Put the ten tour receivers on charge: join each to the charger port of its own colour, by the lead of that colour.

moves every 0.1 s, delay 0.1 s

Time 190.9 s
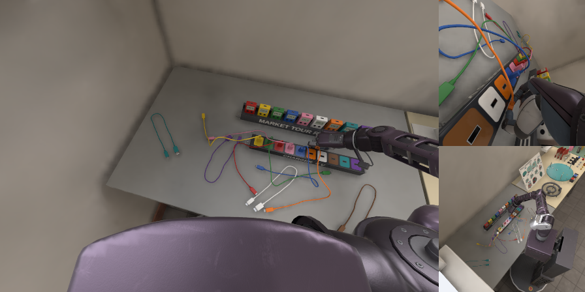C563 R592652327502596526404495526006t514525590i515551593m505538553r491536547l481535543e609566264 E500563

Ri501495498r500499501e499504498
R498502497
Rl500500501
R498501497
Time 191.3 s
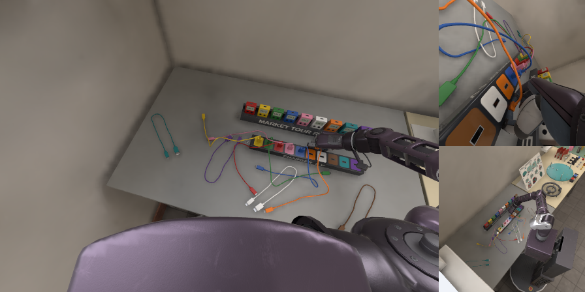C563 R592653327502596527404495526006t514525590i515551593m505538555r491535549l482534544e609568263 E500563

hold
hold
hold
R499490499499500500500
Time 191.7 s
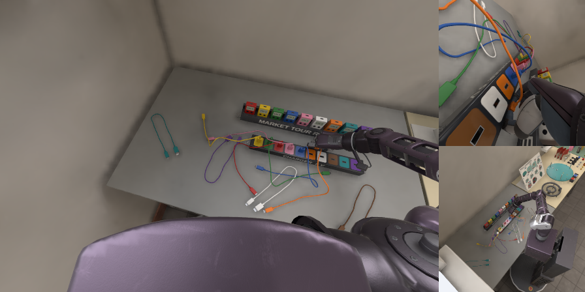C563 R592653327502596527404495526006t514525590i515551593m505538555r491535549l482534545e609568263 E500563

R499479499497500501500t501506497i501493496
R497473492489500503500t502509496i502490495
R495476483480500505500t501508497i501492496m500500499r500501499l500500499
R492485474473500507500
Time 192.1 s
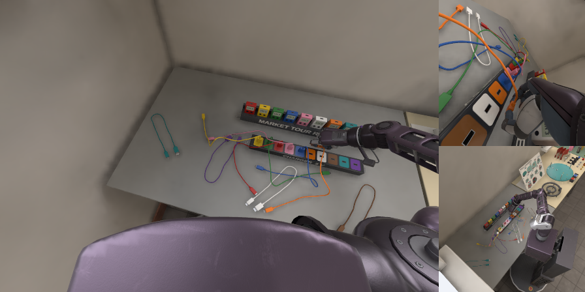C563 R591646325499599517404495527006t515525590i516550593m505538555r491535549l482534544e610564262 E500563

R490494468471500508500t501509496i501491495m500500498l500501499
R489501465473500508500r500500499
R490504466477500507500
R492511476485499504500
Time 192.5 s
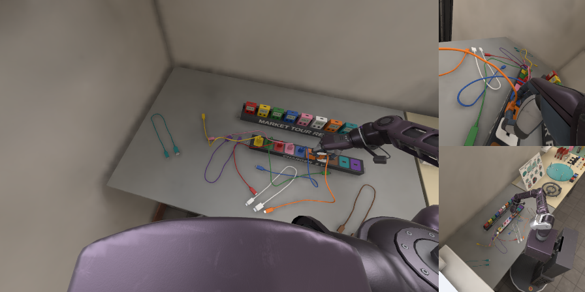C563 R587645309488597477404495529006t515525590i515550593m505538553r491536548l481535543e610563264 E500563

R496517489
R499514500500500500500
R500507505503500499500
R501499507508500497500
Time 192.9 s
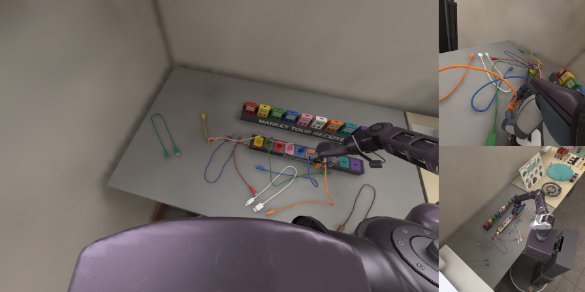C563 R586649307486595472404495529006t515525590i515550593m505538553r491536547l481535543e608566266 E500563

R501495508514500496500
R502494508518500495500
R502496508519500495500
R501498506518500495500
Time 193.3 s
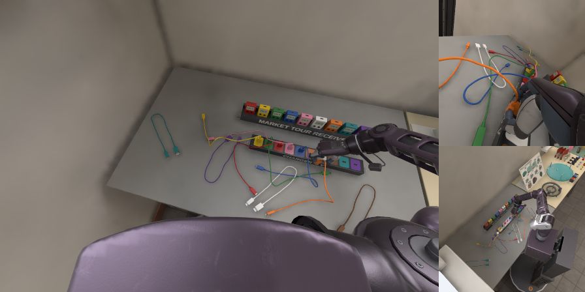C563 R587648311492599491404495527006t515525590i515550593m505538553r491536547l481535543e610564262 E500563

R500499505515500496500
R500499503509500497500
R499499501504500499500
R499499499
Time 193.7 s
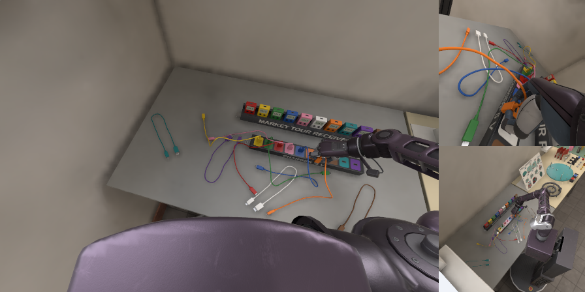C563 R588648313497600508404495527006t515525590i515550592m505538553r491536547l481535543e612562257 E500563

R498497497
R498493497498500500500
R499491499496500501500
R500493500
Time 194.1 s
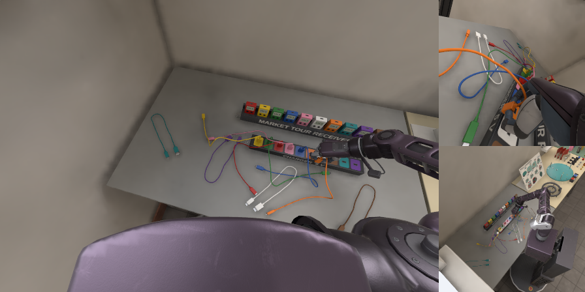C563 R588646312497600507404495527006t515525590i515550592m505538553r491536547l481535543e612561256 E500563

hold
hold
hold
hold
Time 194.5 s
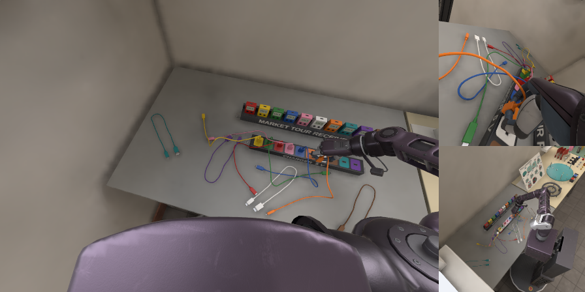C563 R588645312496600505404495527006t515525590i515550592m505538553r491536547l481535543e613560256 E500563

hold
R498499500
hold
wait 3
R494494513498500500500
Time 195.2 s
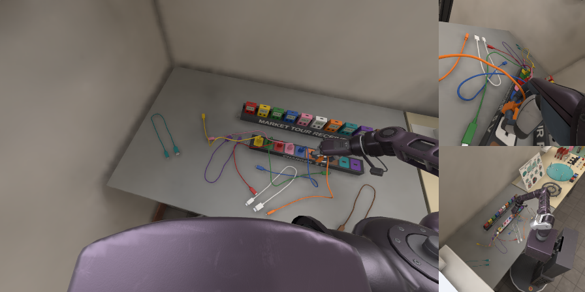C563 R588645312496600505404495527006t515525590i515550592m505538553r491536547l481535543e613560256 E500563

R491489524497500501500t501515493i503486491m500500501
R490492524497500501500t502520489i504481487
R493499515i504480486
Rt502521488i504480486m500500499
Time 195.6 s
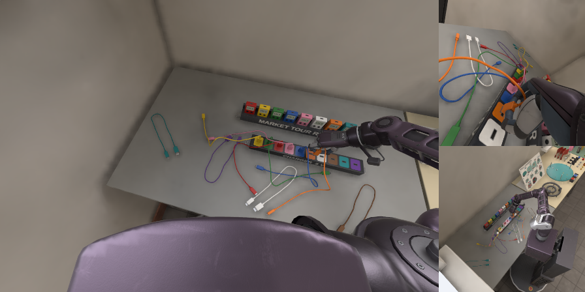C563 R585643319495600502404494527006t515525590i515550592m505538553r491536547l481535543e611562261 E500563

hold
hold
R499500500
hold
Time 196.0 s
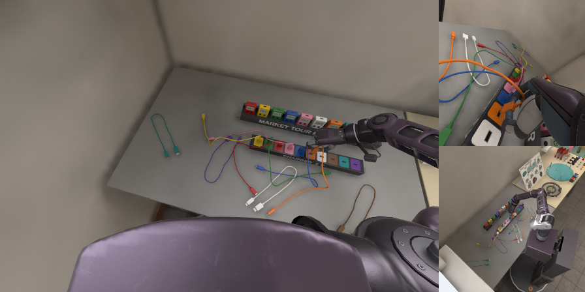C563 R585643320495600501404494527006t514526591i515550593m505538553r491536547l481535543e610563262 E500563

hold
hold
hold
R499502500508500498500
R499504500514500496500
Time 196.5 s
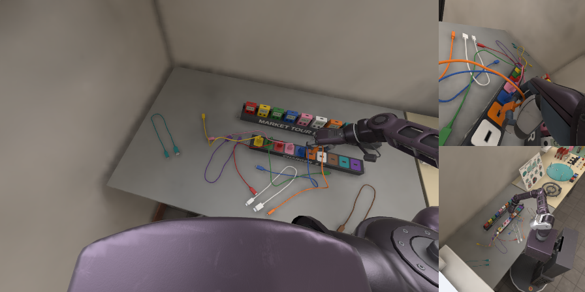C563 R585643320495600501404494527006t514526591i515550593m505538552r491536547l481535543e610563262 E500563

R499505499512501496500
R499504500506501498500
R499504500
R499504501
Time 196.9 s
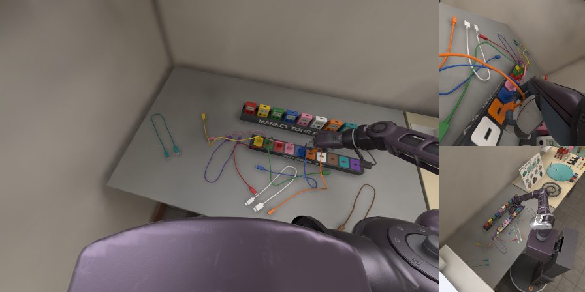C563 R585645321499599515404495527006t514526591i515550593m505538552r491536547l481535543e612562259 E500563

R499504500
R499503500500499500500
R500502500500498500500
R501501501500497500500
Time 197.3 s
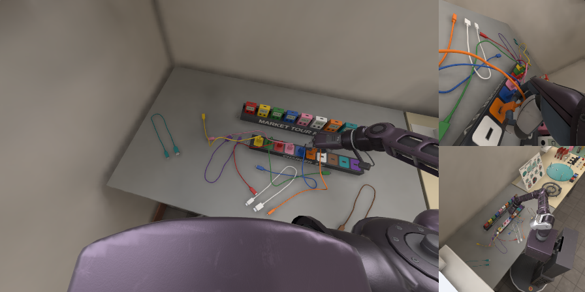C563 R585646321498599516404494527006t514526591i515550593m505538552r491536547l481535543e611563259 E500563

R501501499500499500500
R500501498499502499500
R498501498500504499500
R496501499500504500500
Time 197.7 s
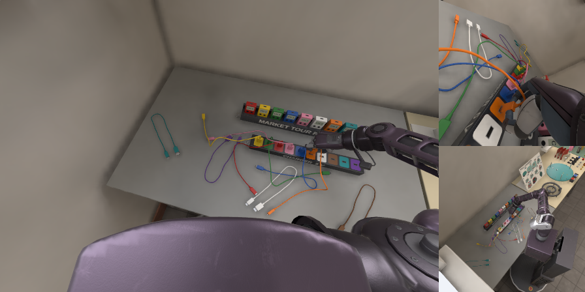C563 R585646321498599516404494526006t514526591i515550593m505538552r491536547l481535543e611563259 E500563

R497502501500502500500
R498502502500498500500
R499502502
R500502501
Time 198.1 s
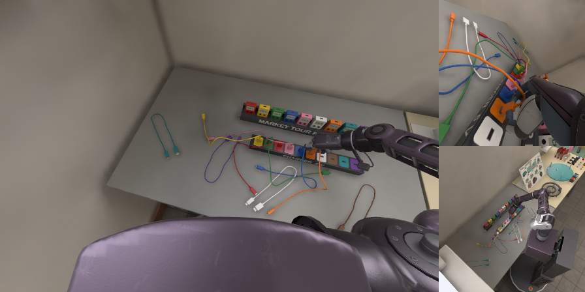C563 R585646321498599516404494528006t514526591i515550593m505538552r491536547l481535543e611563259 E500563

hold
R499503500
hold
R499504500499500499500
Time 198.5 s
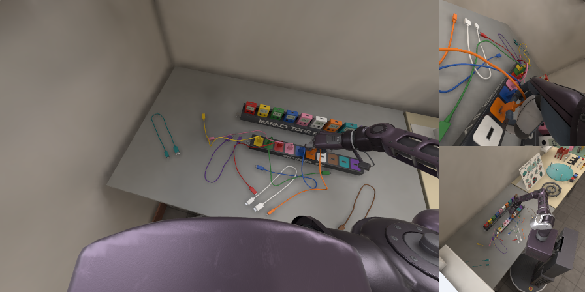C563 R585647321498599516404493527006t514526591i515550593m505538552r491536547l481535543e611564259 E500563

hold
hold
hold
hold
R498503500t504526483i506475480
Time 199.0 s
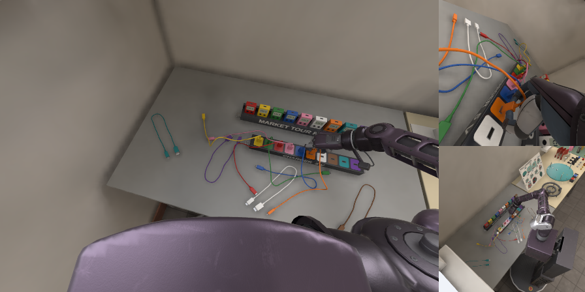C563 R585647321498599516404494527006t514526591i515550593m505538552r491536547l481535543e611564260 E500563

R498502499t504527481i506475478
Ri506474478
R498502499t505528481
hold
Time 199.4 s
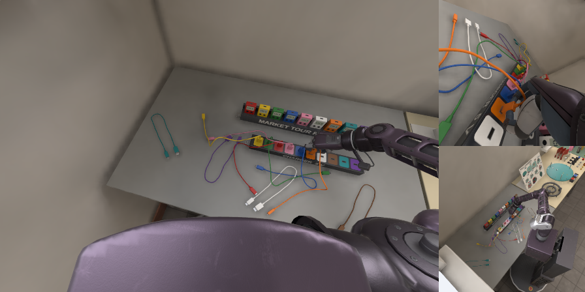C563 R585647321498599516404494527005t513526591i515550593m505538552r491536547l481535543e611563259 E500563

R497503499
R498504499500502500500
R499505500500503500500
R499505499500500499500
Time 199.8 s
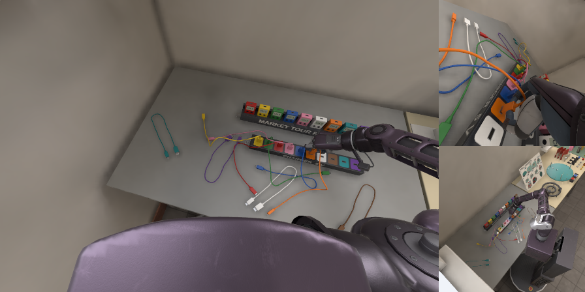C563 R585647321498599516404494529005t513526591i515550593m505538552r491536547l481535543e611563259 E500563

R499506499500497499500
R498506500499496499500
R498506500499496499500e498502508
R498507499499498499500
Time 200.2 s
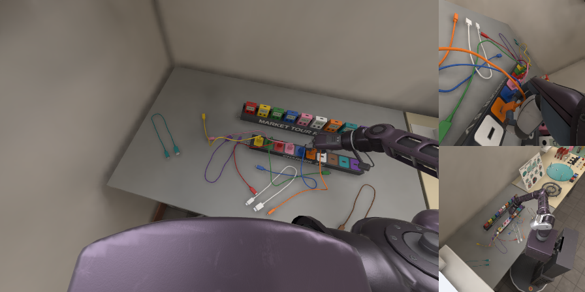C563 R585647321498599516403494525005t514526591i515550593m505538552r491536547l481535543e611563260 E500563

R497507499499501500500
R498507499499504500500
R498508500499504499500
R498508500499501499500
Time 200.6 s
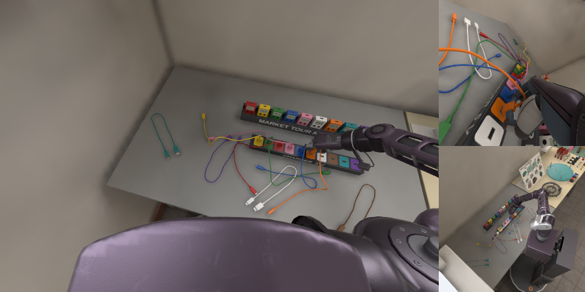C563 R585647321498599516404493528005t513526591i515550593m505538552r491536547l481535543e611563260 E500563

R498508499499498499500
hold
R498507499499498499500
hold
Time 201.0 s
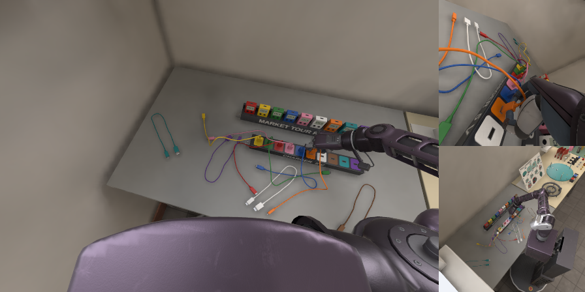C563 R585647321498599516404494528005t514526591i515550593m505538552r491536547l481535543e612563260 E500563

hold
R497508498t505529479i507473476
R497508497499500499500t505530478i507472475
R497508498499502499500t506530478
R498508500499504499500
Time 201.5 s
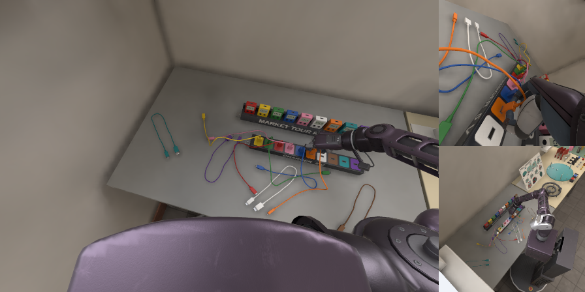C563 R585647321498599516404494527005t513526591i515551593m505538552r491536547l481535543e611563260 E500563

R498508499499501499500
R498509497499496499500
R498508499499493499500
R497508500499493499500
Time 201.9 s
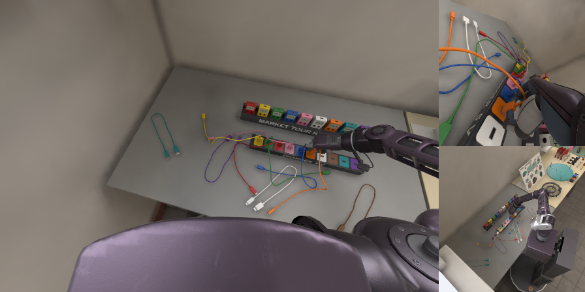C563 R585647321498599517404494529005t513527591i515551593m505538552r491536547l481535543e612563260 E500563

R496508499499498499500
R495508497499503499500
R496508498499505499500
R497508500499505499500
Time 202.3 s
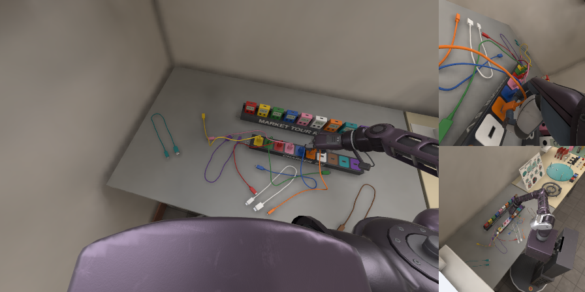C563 R585647321498599517404494526005t514527590i515551592m505538552r491536547l481535543e611563260 E500563

R497508500499501499500
R497508499499497499500
hold
hold
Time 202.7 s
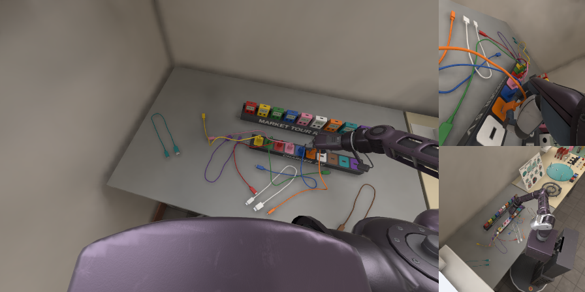C563 R585647321498599517404493529005t513527590i515551592m505538552r491536547l481535543e611563260 E500563

hold
R497506499499499499500
R497504499
R497502499
R498501500
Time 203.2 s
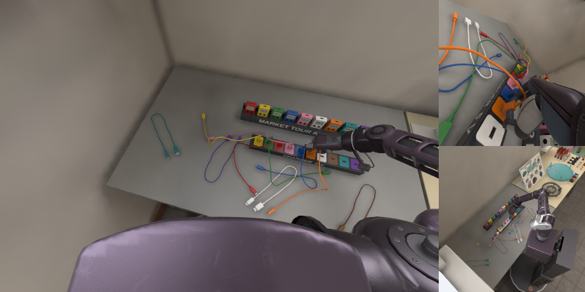C563 R585647321498599516404494528005t514527591i515551593m505538552r491536547l481535543e611563259 E500563

hold
hold
R497501499
hold
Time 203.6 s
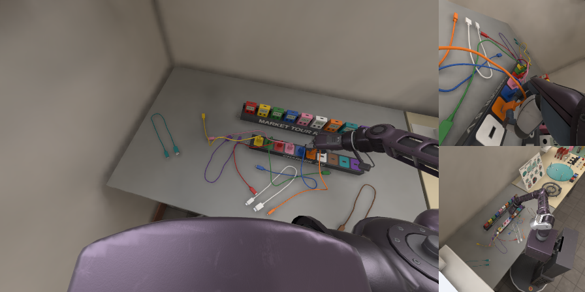C563 R585647321498599516404494527005t514527591i515552593m505538552r491536547l481535543e611563259 E500563

hold
R498501499500499501500t505527480i507473477m500500501
R498501499500499502500t503516491i504483489m500499504r500500501l500500501
R499501499500500504500t501501499i501498497m500500505r500498505l501499503
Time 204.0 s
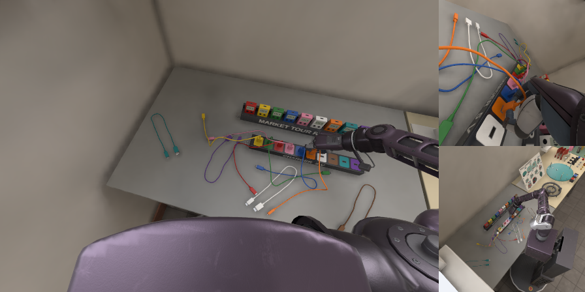C563 R585647321497599516404493527005t514527591i515552593m505538553r491536547l481535543e611563259 E500563

R499501499501500506500t501496500i500505499m500499507r500498507l501498506
R500501499502500508500t501495500m500499506
R500500500503500509500i499505500m500500505r500500504
R500500500503500508500t500498500i499504500
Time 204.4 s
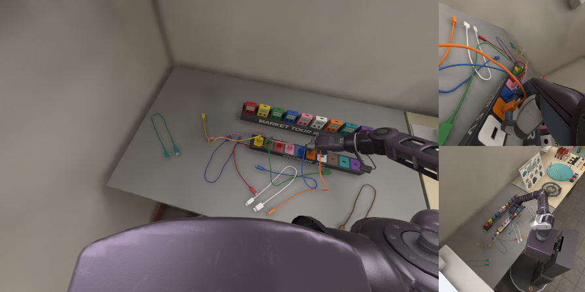C563 R585647320487597519405482527011t515522591i515556592m505536561r491534555l482533549e611565259 E500563

R500500500502500507500l500500501
R499499500502500506500t500501500i500499500
R499497500
R499496499500500500500e501501496
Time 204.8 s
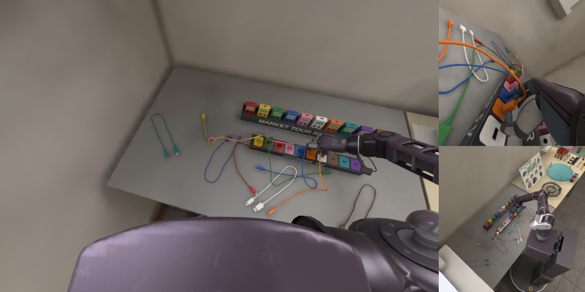C563 R585647320480596521407474526012t515522591i514557592m505537562r491534556l482533550e610567259 E500563

R499494500497500497500e501499497
R499493500487498495500
R500491500479497494500
R499492501481498492500
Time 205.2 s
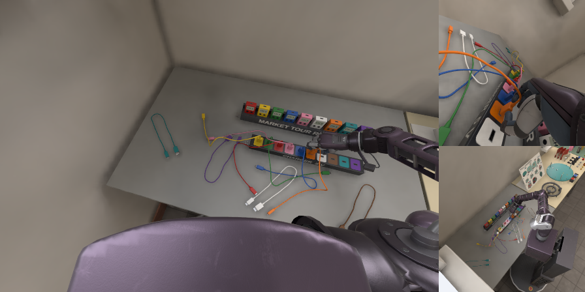C563 R585645320483598511406481527011t515523590i514556592m505537562r491534556l482533550e610567259 E500563

R498494501489499490500
R497496500496500493500
hold
R499499500500500499500
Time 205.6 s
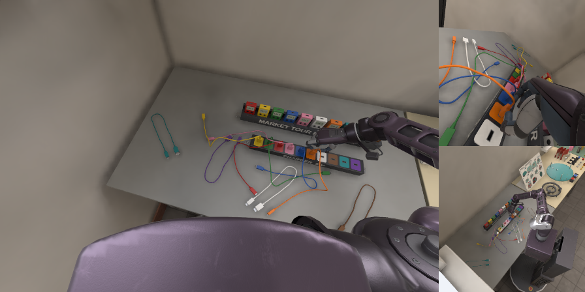C563 R585643320493600496404494528011t515523590i514556592m505537562r491534556l482533550e610565263 E500563

hold
hold
hold
R498500498t500504500i501495500
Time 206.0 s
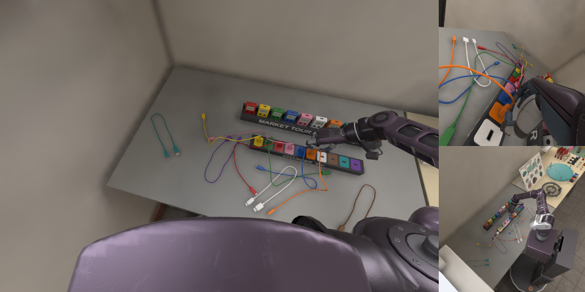C563 R585643320494600496404495528011t515523590i514556592m505537562r491534556l482533550e610565263 E500563

R497501498
Ri501495500
Rt500502500i500495500
R499502499i500496500
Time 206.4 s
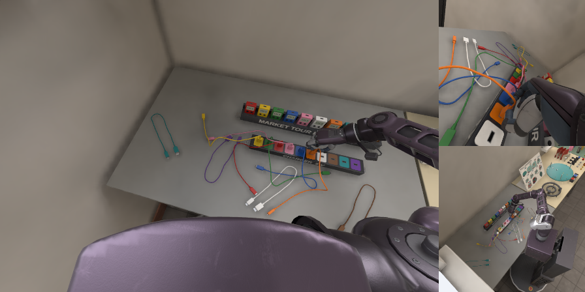C563 R585643320494600496404495528005t515527591i515551592m505537562r491534556l482533550e610565263 E500563

R499503499t500497500i500499500
R499504500t500504498i501494497m500500499r500500499l500500499
R499505501t502514493i503486492m500500497r500500497l500500498
R499506500t503521488i505481486l501500498
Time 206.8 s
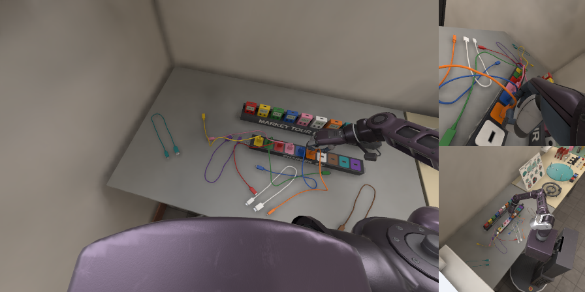C563 R585644320494600497404495528000t515529589i516546590m505537562r491534555l482533550e610565263 E500563

R499507499t503520488i504482486m500500497l501500498
R500509498t503519489i504482487m500500497r500500498l501501498
R500510499t503518490i504483488r500500498
Rt502517491i503483489m500500497r500500498l500500498
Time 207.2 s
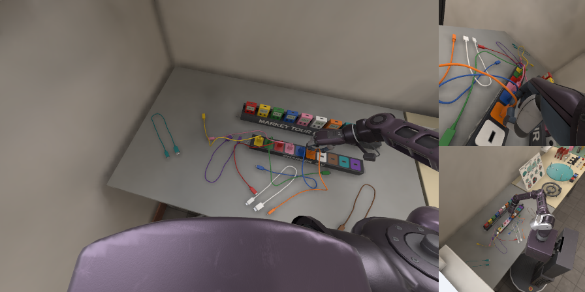C563 R585645320493600497404495528000t515531588i516546590m505537558r491534552l482534547e610566264 E500563

Rt502515492i503485491r500500498l500500498
Rt502513494i503486492m500500498r500500498
Rt501511495i502488494m500500498r500500498l500500498
Rt501509496i502489495m500500498r500501498
R500505499t501508497i502491496m500500499r500500499l500500499
R500502499t500502500i500499499m500500503r500500502l500500501
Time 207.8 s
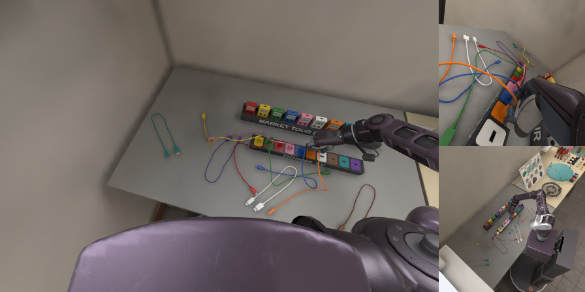C563 R585645320493600497404495528000t515530589i516546590m505537554r492534549l482534544e610566264 E500563

R500500499t500494503i499508501m500498505r500499504l500499505
R500499499t499491502i498511501m500500507l500499504
R499498499t499489502i498512501
R499497499t499490501i499506500m500501503r500500502l500500501
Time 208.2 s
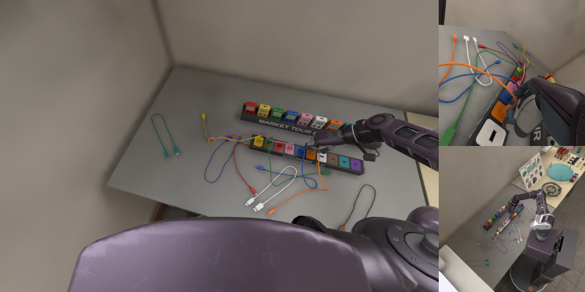C563 R585645320493600496404495528006t514526590i515554591m505536560r492533552l482533548e610566263 E500563

R499496500t500496500i500501500m500500502l501500501
R499495500t500501500r500500502l501500501
R499490500l500500501
R500483501r500500502l500500501
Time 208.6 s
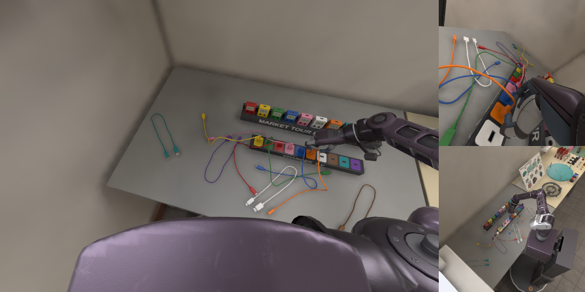C563 R585643320494600496404495528014t514520591i514557591m505536562r492533554l482533549e610565263 E500563

R499475499501500500500l500500501
R497468493502500500500
R494467484503500499500
R492470476503500499500
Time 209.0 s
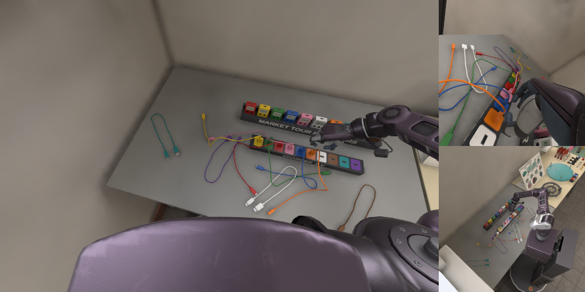C563 R584633318494600498404495527012t514522591i514557591m505536562r492533556l482533550e612560259 E500563

R493480477503500499500
R495490486
hold
hold
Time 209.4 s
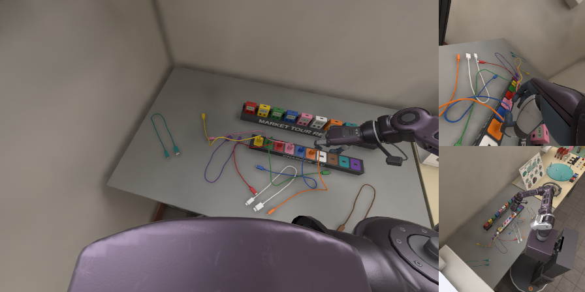C563 R582626311495600502404495527012t514522591i514557591m505536562r492533556l482533550e615553250 E500563

hold
hold
hold
R487503491500491500500t500497500i500502500
R474507482500481500500
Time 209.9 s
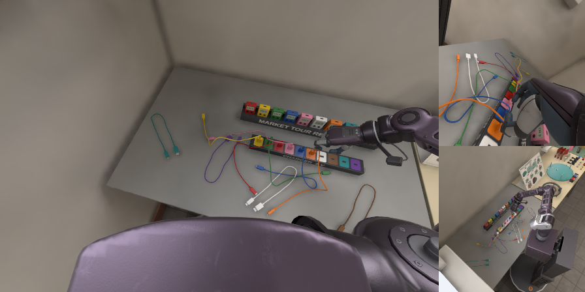C563 R582626311495600502404495527012t514522591i514557591m505536562r492533556l482533550e615553249 E500563

R466510476500470500500t500498500
R465510475500462499500
R468509477500458499500
R469508478500457499500e492515527
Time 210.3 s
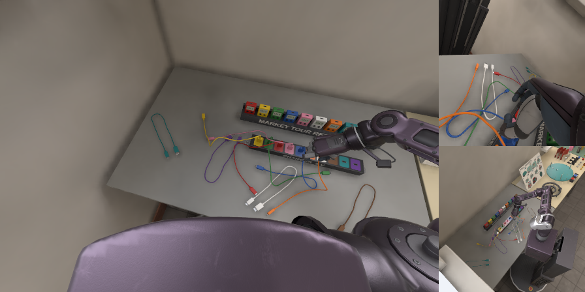C563 R571630303495600500400495491016t514519591i514559591m505536562r492533556l482533550e614556253 E500563

R471508480500458500500e491514528
R472507480500457500500
R473507480500457499500e486514532
R473507480500457499500e483508537
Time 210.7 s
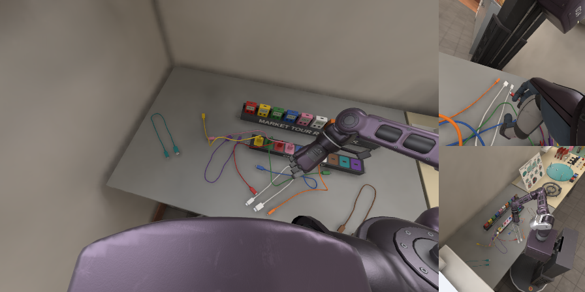C563 R560633295496600498422496437016t514519591i514559591m505536562r492533556l482533550e610562263 E500563

R473507480500458499500e480499543
R472507480500458500500e475494548
R472508479500458500500e468492552
R472508478500458500500e457491556
